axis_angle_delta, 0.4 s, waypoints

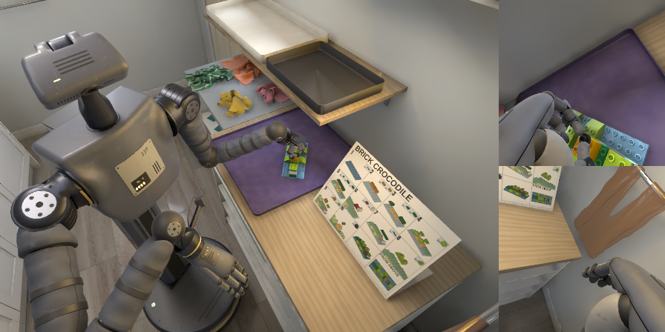R 419 -75 233, 0 0 -100, 99 15 0, 96, tips 15 -12 123, 21 106 124, 4 106 125, -13 107 122, -28 104 102. L 343 530 88, 0 1 -100, -28 -96 -1, 4, tips 18 -33 107, 18 -58 108, 7 -45 63, -10 -42 56, -22 -42 51. Base. Camera 676 -265 976, -40 54 -74, 85 53 -7

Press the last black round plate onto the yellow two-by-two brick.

right position: 0.0 0.0 0.0
left position: -0.4 0.2 -0.8; rotation: -0.75 0.66 0.00 2.8; gripper: 0.0; thumb: 0.0 -0.4 -0.3; index: 0.1 0.6 -0.3; middle: 0.0 0.0 0.1; ring: -0.1 0.1 0.1; little: 0.1 0.0 0.0
base: 0.0 0.0 0.0
